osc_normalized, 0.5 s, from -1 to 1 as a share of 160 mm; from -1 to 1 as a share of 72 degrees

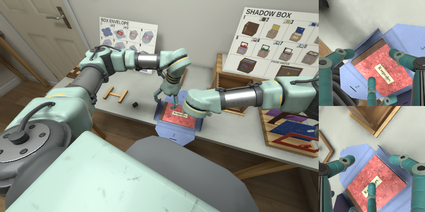R 490 47 93, 60 1 -80, -76 -31 -57, 73, tips 0 -44 146, 39 22 146, -39 22 147. L 462 196 84, -1 13 -99, 100 6 0, 74, tips 0 45 147, 39 -23 147, -39 -22 146. Base. Head 29 53. Camera 91 37 581, 52 29 -81, 48 -88 0

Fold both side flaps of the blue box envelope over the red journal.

[0.000, 0.007, -0.002, 0.000, 0.000, 0.000, -0.04, 0.000, 0.000, 0.000, 0.000, 0.000, 0.000, 0.000, 0.000, 0.000, -0.001, -0.006, 0.000, 0.000, 0.000, 0.000, -0.04, 0.000, 0.000, 0.000, 0.000, 0.000, 0.000, 0.000, 0.000, 0.000, 0.000, 0.000, 0.000, 0.000, 0.000]
